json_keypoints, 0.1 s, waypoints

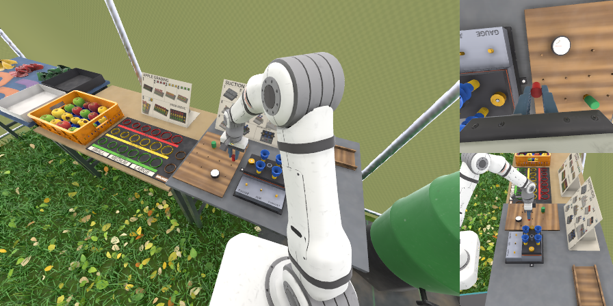R 482 301 122, 1 0 -100, 12 99 0, 20. Base. Camera -3 172 737, 62 19 -76, 29 -96 0
{"arm": {"points": [480.8, 300.6, 242.0, 479.2, 281.3, 121.9, 483.9, 320.8, 122.1]}, "base": [0.0, 0.0, 0.000]}

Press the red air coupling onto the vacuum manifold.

{"arm": {"points": [421.3, 222.2, 255.2, 419.5, 212.5, 135.2, 421.8, 232.3, 135.2]}, "base": [-0.6, 0.0, 0.000]}
